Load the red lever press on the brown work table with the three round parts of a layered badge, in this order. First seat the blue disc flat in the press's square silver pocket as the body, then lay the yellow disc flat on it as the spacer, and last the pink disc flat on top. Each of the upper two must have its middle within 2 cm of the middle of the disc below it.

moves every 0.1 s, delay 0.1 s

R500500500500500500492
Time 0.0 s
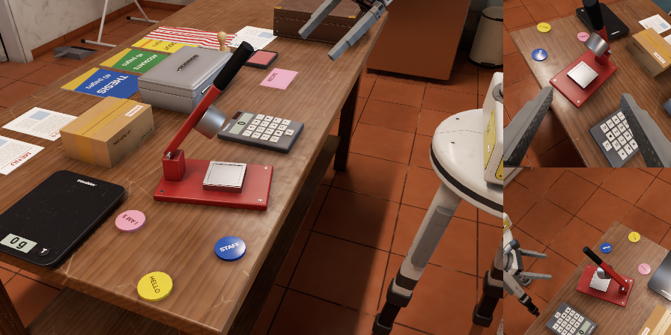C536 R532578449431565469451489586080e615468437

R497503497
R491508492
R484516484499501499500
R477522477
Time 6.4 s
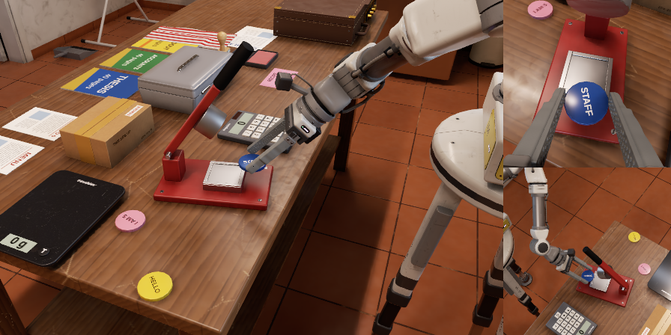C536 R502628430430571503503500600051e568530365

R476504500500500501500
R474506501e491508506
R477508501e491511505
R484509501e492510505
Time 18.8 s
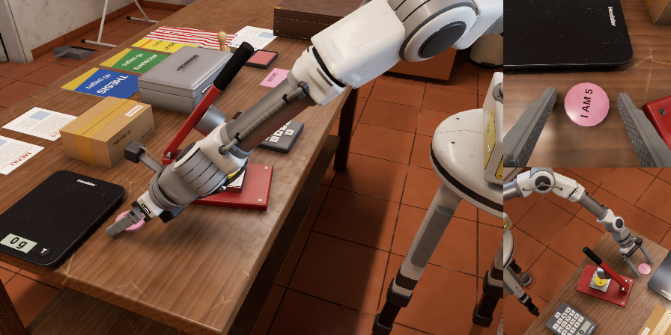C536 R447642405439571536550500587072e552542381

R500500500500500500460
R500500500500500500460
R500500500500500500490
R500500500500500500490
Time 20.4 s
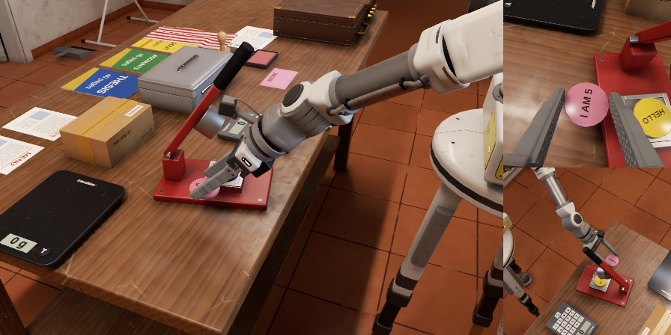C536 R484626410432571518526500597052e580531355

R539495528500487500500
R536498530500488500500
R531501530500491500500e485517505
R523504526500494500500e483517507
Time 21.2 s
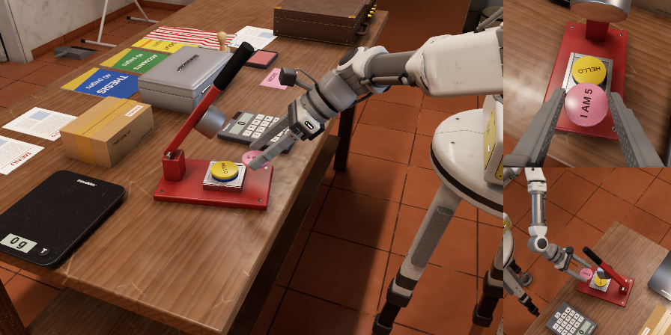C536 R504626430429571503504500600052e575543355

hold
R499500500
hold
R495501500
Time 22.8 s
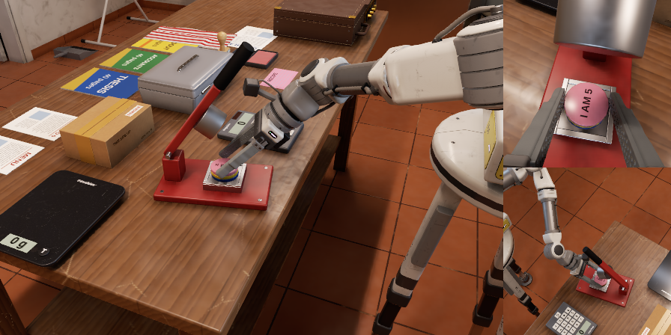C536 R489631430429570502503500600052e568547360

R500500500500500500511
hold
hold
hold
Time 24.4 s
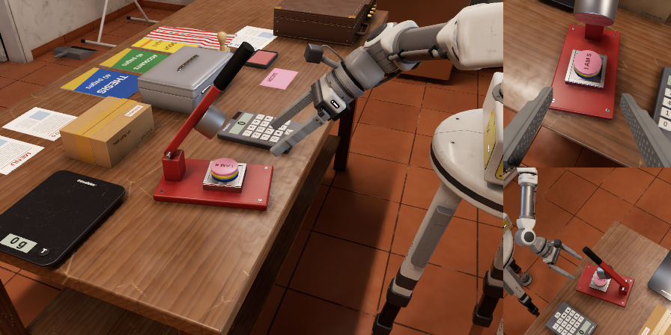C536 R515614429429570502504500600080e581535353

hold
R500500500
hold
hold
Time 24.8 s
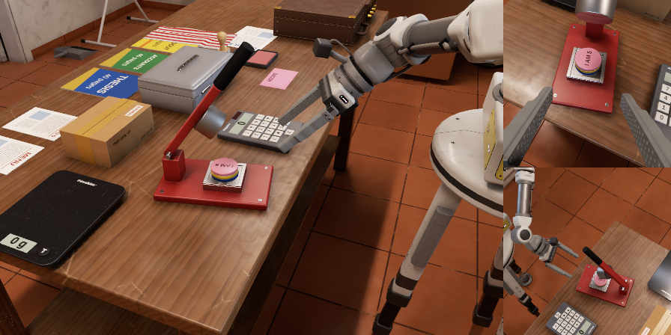C536 R517613429429570502503500600080e583533353

hold
hold
hold
hold
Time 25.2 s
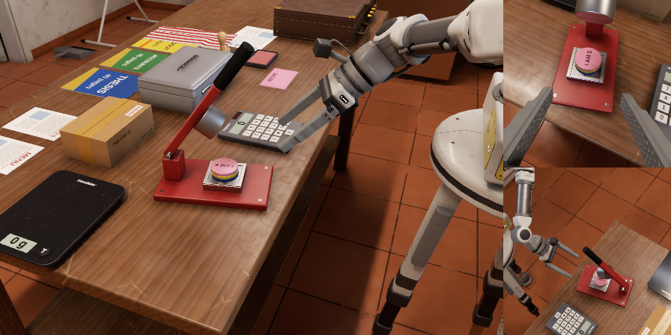C536 R517613429429570502503500600080e583533353

hold
hold
hold
hold
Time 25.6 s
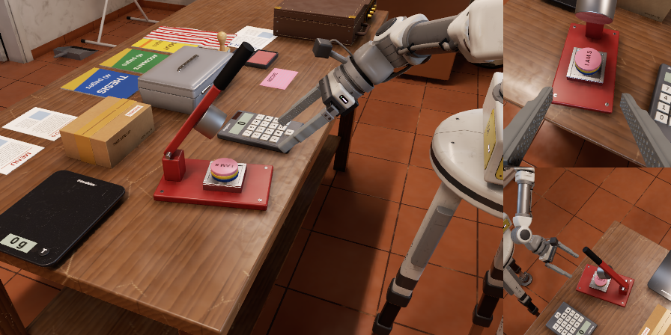C536 R517613429429570502503500600080e583533353

hold
hold
hold
hold
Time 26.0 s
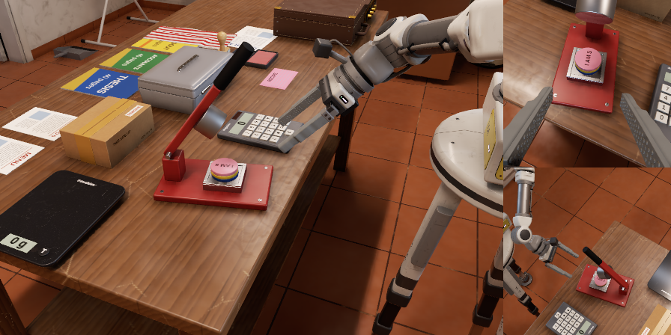C536 R517613429429570502503500600080e583533353

done
